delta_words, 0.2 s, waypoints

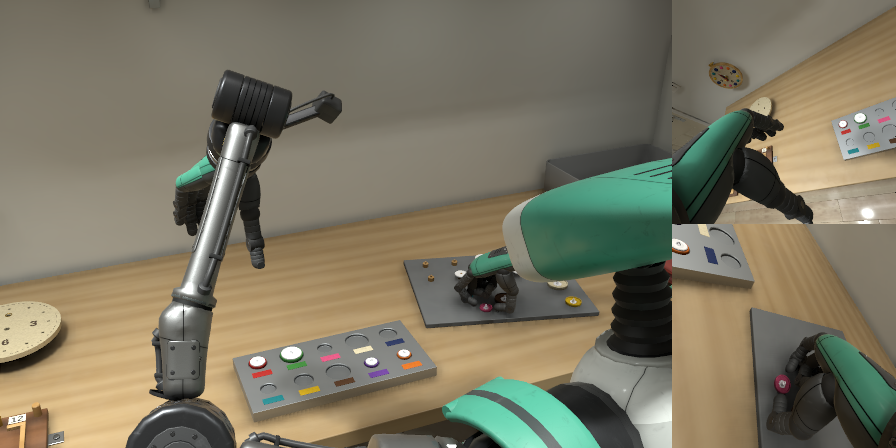R 255 730 1121, -1 100 0, -89 -1 45, 17, tips 17 24 106, 17 70 108, 7 44 74, -10 40 66, -21 39 60. L -134 393 770, 0 100 0, 57 0 -82, 96, tips 15 12 123, 21 -106 124, 4 -106 125, -13 -107 122, -28 -104 102. Base. Camera 1578, -1 44 90, 100 3 0

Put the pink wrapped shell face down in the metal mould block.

R down 3 tipaway 0 close 1t500501500i501499499m500500500r500500499l500500500 L right 0 B500500500
